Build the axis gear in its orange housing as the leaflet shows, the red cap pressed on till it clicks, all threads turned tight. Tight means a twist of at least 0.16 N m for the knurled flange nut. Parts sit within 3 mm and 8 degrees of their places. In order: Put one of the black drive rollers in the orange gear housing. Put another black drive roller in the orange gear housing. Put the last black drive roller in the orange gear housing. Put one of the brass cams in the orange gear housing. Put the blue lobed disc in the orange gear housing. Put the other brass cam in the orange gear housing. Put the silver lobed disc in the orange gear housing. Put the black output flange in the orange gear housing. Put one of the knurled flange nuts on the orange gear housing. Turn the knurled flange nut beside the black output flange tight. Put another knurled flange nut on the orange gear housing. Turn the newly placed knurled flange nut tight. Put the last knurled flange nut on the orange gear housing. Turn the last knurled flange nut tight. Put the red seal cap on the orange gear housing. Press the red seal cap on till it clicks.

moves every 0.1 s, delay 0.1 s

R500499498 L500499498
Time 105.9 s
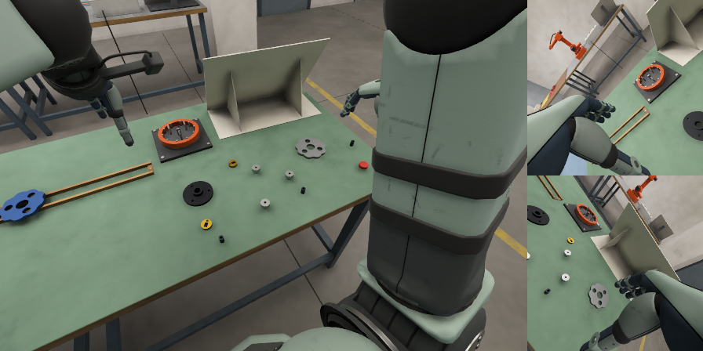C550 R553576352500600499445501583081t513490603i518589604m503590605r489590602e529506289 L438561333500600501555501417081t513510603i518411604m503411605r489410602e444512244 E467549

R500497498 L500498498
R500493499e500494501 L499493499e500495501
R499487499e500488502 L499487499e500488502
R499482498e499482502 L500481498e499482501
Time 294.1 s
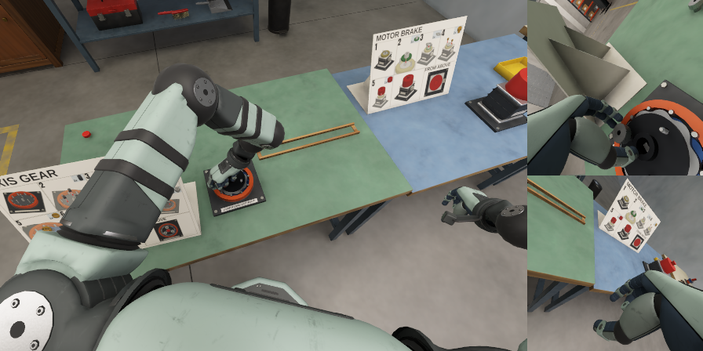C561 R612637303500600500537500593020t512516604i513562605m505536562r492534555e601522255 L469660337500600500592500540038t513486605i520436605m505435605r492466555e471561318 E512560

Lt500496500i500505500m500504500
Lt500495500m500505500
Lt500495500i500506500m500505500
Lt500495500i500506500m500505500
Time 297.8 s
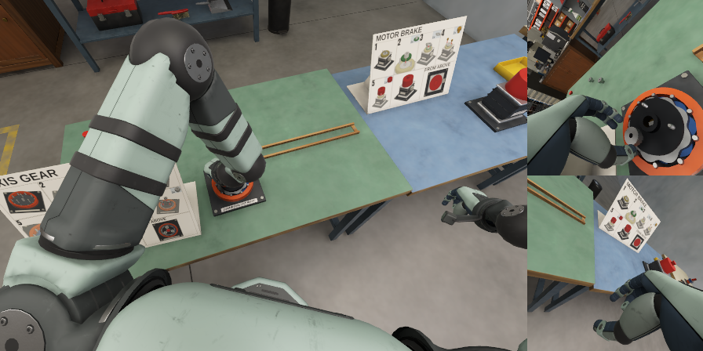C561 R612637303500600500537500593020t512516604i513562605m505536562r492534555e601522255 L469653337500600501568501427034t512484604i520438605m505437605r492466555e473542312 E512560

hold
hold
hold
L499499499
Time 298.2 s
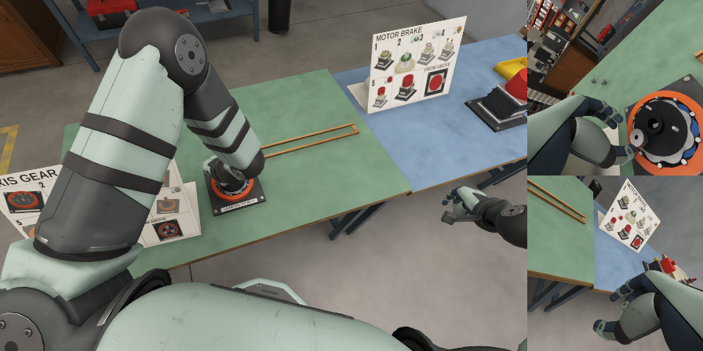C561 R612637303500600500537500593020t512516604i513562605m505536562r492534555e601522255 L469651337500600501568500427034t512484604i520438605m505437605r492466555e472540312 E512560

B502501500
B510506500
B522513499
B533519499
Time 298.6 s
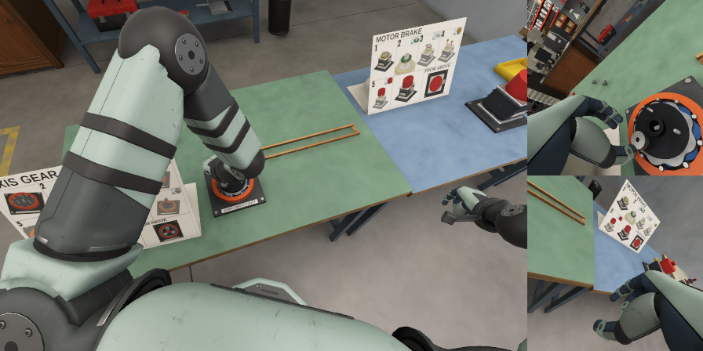C560 R612636304500600501537499593020t512516604i513562605m505536562r492534555e600522258 L468650338500600501568501427034t512484604i520438605m505437605r492466555e471540315 E512560

B537521499
B533519499
B523514499
hold
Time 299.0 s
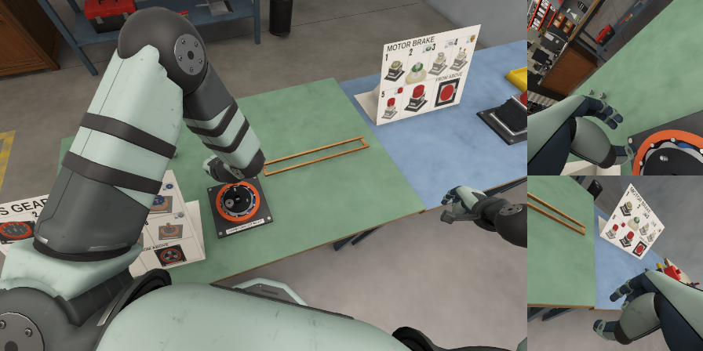C561 R613637301500600499537501593020t512516604i513562605m505536562r492534555e602522252 L469651335500600500569500427034t512484604i520438605m505437605r492466555e473540308 E512560

hold
hold
hold
hold
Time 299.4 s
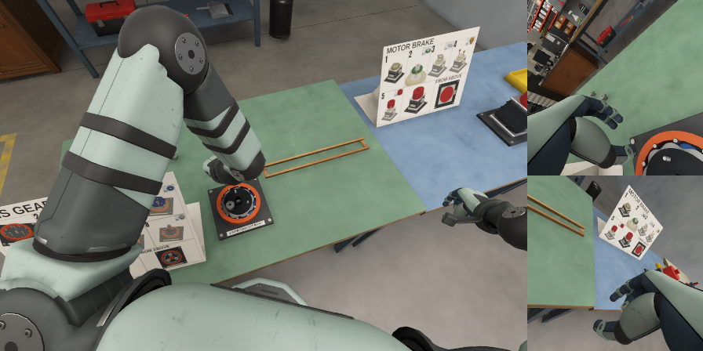C560 R612636303500600501537499593020t512516604i513562605m505536562r492534555e601522257 L469650337500600501568501427034t512484604i520438605m505437605r492466555e472540313 E512560

hold
hold
hold
hold
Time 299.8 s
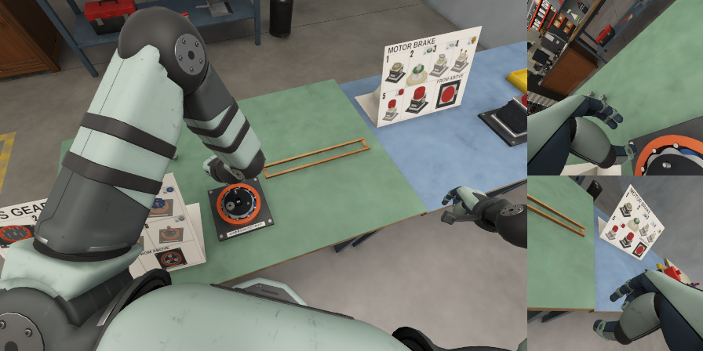C561 R612637303500600500537500593020t512516604i513562605m505536562r492534555e601522255 L469651336500600500568500427034t512484604i520438605m505437605r492466555e472540311 E512560

hold
L493499506t500501500i500499500m500499500
L485499515500501500500t500502500i500498500
L477500524
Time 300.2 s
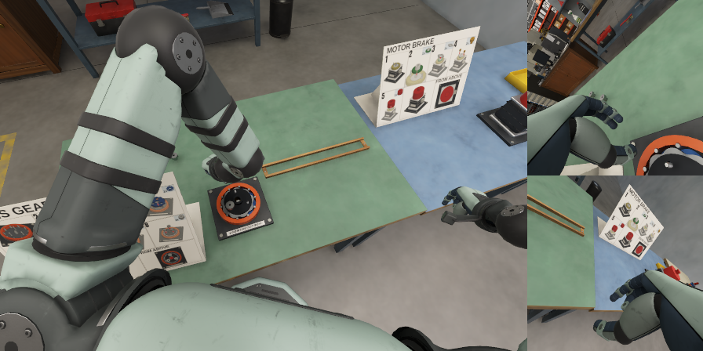C561 R612637303500600500537500593020t512516604i513562605m505536562r492534555e601522256 L466650340500600501568501427035t512484604i520437605m505437605r492466555e469540312 E512560

L472501531500502499500
L465503538
L460504543500502500500
L458506544500503500500
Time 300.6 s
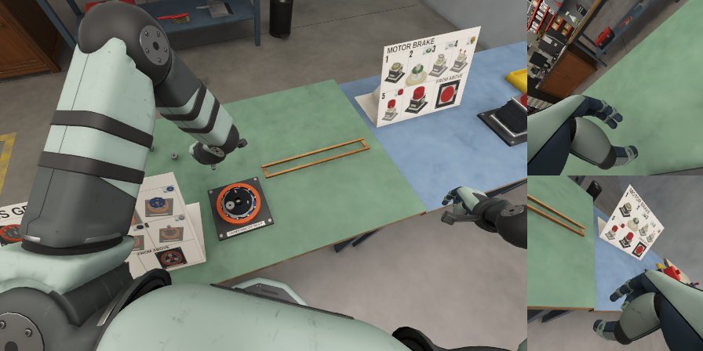C561 R612636303500600500537500593020t512516604i513562605m505536562r492534555e601522255 L453651355500600500566500425037t512486604i520436605m505436605r492466555e457541316 E512560

L456506544501503500500
L452506541501503500500
L449506534500503500500
L444506525500503500500
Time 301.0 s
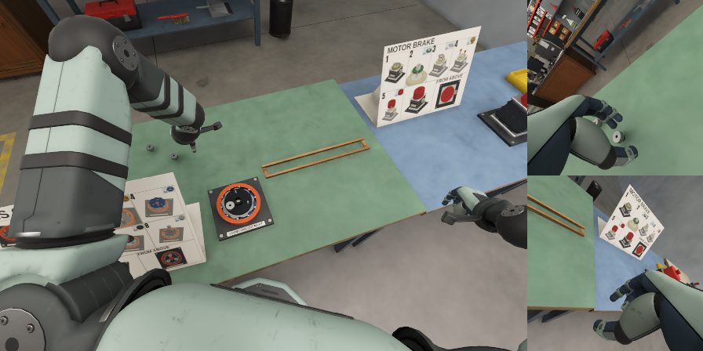C561 R612637303500600500537500593020t512516604i513562605m505536562r492534555e601522255 L436654370500600500564500423037t512486604i520436605m505436605r492466555e447545317 E512560

L440507518501503500500
L438507512501503500500
L440506507501503500500
L446505505501503500500
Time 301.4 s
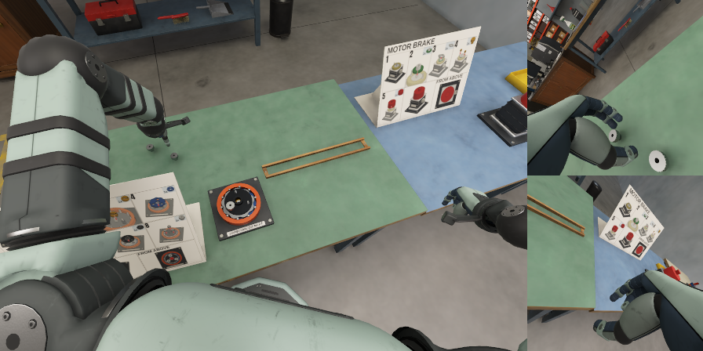C561 R612636303500600500537500593020t512516604i513562605m505536562r492534555e601522255 L412657378500600500560500420037t512486604i520436605m505436605r492466555e434551318 E512560

L455506504
L468509502500501499500
L481511501500501500500
L492507500
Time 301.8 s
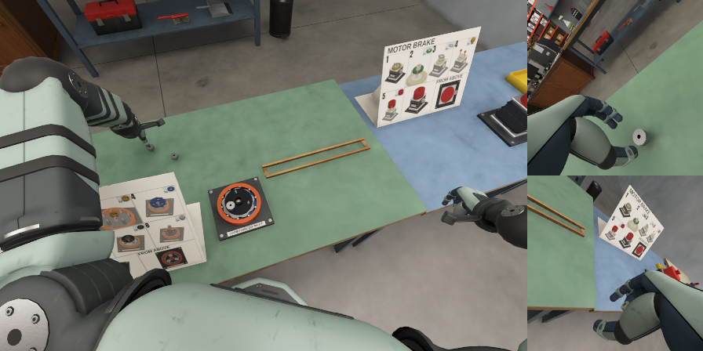C561 R612636303500600500537500593020t512516604i513562605m505536562r492534555e602522255 L394661379500600500558500418037t512486604i520436605m505436605r492466555e423559316 E512560

hold
hold
hold
hold
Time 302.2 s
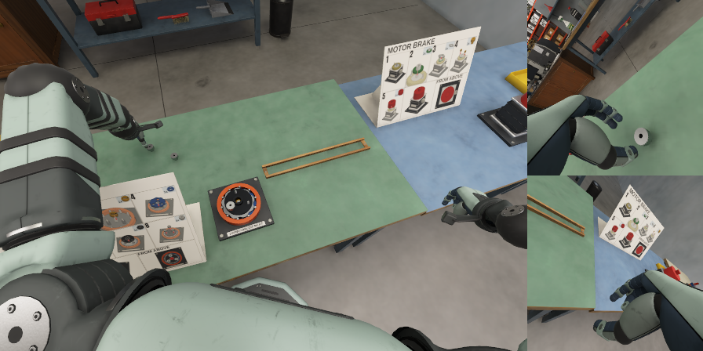C561 R612636303500600500537500593020t512516604i513562605m505536562r492534555e601522255 L393662379500600500558500418037t512486604i520436605m505436605r492466555e422559316 E512560

hold
hold
L501499499
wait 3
L502507501
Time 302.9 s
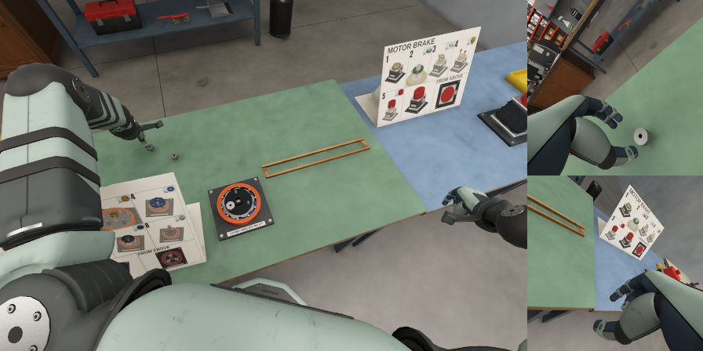C561 R612636303500600500537500593020t512516604i513562605m505536562r492534555e601522255 L394662379500600500558501418037t512486604i520436605m505436605r492466555e423559316 E512560

L504514502
L504518502
L503517501
L501515499
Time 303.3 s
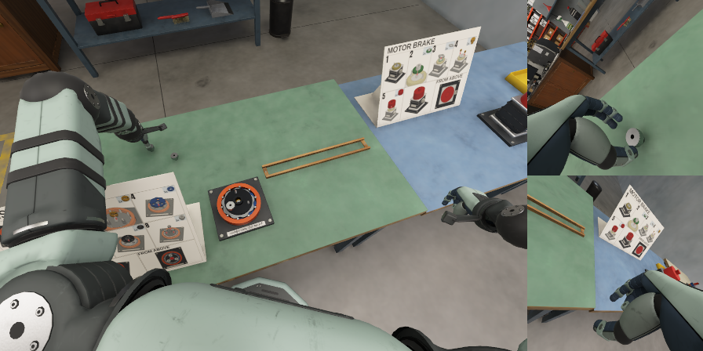C561 R612636303500600500537500593020t512516604i513562605m505536562r492534555e601522255 L395667381500600500558500418037t512486604i520436605m505436605r492466555e424564317 E512560

L500511498
L500506499
hold
hold
